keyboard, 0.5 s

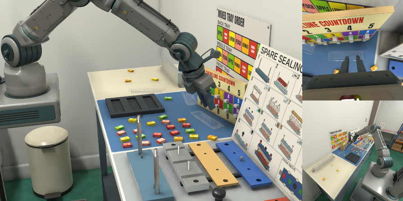R 173 480 1210, 38 90 19, 47 -1 -88, 22. Base. Camera 558, -1 36 93, 100 3 0

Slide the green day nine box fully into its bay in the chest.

> a26 r66 s15 z79
